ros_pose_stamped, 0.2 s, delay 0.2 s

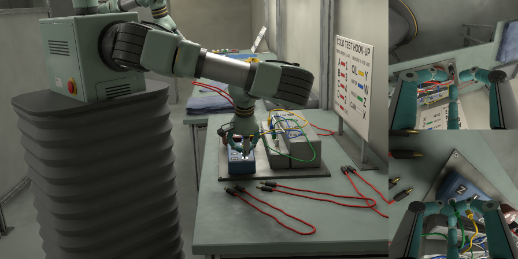R 431 -150 84, 16 23 -96, 55 79 28, 7, tips 0 -7 128, 12 5 134, -13 5 134. L 475 291 379, 26 5 -97, 33 94 13, 25, tips 0 21 133, 18 -11 133, -18 -10 132. Base. Camera -430 -1073 561, 56 77 -29, 79 -60 -8
right_pose: {position: {x: 0.4313, y: -0.1497, z: 0.0839}, orientation: {x: 0.299, y: 0.944, z: 0.134, w: 0.045}}
right_gripper: {position: 0.0069}
right_thumb: {thumb_x: 0.0000, thumb_y: -0.0068, thumb_z: 0.1277}
right_index: {index_x: 0.0122, index_y: 0.0055, index_z: 0.1337}
right_middle: {middle_x: -0.0131, middle_y: 0.0053, middle_z: 0.1341}
left_pose: {position: {x: 0.4754, y: 0.2914, z: 0.3793}, orientation: {x: 0.173, y: 0.976, z: 0.045, w: 0.123}}
left_gripper: {position: 0.0253}
left_thumb: {thumb_x: 0.0000, thumb_y: 0.0208, thumb_z: 0.1325}
left_index: {index_x: 0.0179, index_y: -0.0105, index_z: 0.1326}
left_middle: {middle_x: -0.0176, middle_y: -0.0105, middle_z: 0.1325}
base: {forward: 0.0000, left: 0.0000, turn_left: 0.000}

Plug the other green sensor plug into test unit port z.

right_pose: {position: {x: 0.4287, y: -0.1524, z: 0.0792}, orientation: {x: 0.299, y: 0.945, z: 0.125, w: 0.040}}
right_gripper: {position: 0.0000}
right_thumb: {thumb_x: 0.0000, thumb_y: -0.0047, thumb_z: 0.1273}
right_index: {index_x: -0.0039, index_y: -0.0019, index_z: 0.1216}
right_middle: {middle_x: 0.0033, middle_y: -0.0023, middle_z: 0.1225}
left_pose: {position: {x: 0.4750, y: 0.2905, z: 0.3798}, orientation: {x: 0.173, y: 0.976, z: 0.045, w: 0.123}}
left_gripper: {position: 0.0256}
left_thumb: {thumb_x: 0.0000, thumb_y: 0.0213, thumb_z: 0.1325}
left_index: {index_x: 0.0179, index_y: -0.0107, index_z: 0.1325}
left_middle: {middle_x: -0.0177, middle_y: -0.0106, middle_z: 0.1323}
